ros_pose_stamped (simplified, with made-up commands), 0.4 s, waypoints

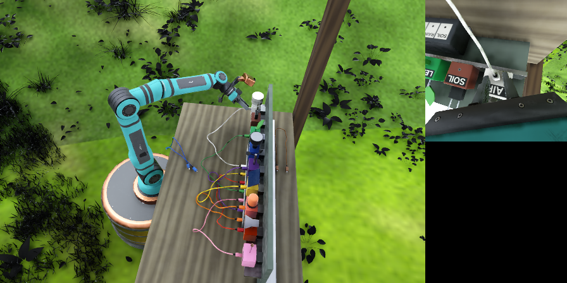R 578 338 999, 80 -16 -57, -10 91 -40, 28. Base. Camera 662 -924 2198, -14 62 -77, 97 23 2
pose: {position: {x: 0.5783, y: 0.3383, z: 0.9995}, orientation: {x: -0.138, y: 0.876, z: -0.162, w: 0.432}}
gripper: {position: 0.0278}
base: {forward: 0.0000, left: 0.0000, turn_left: 0.000}

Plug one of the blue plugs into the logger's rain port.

pose: {position: {x: 0.5110, y: 0.3216, z: 1.0262}, orientation: {x: -0.127, y: 0.886, z: -0.162, w: 0.415}}
base: {forward: 0.0003, left: 0.0000, turn_left: 0.000}
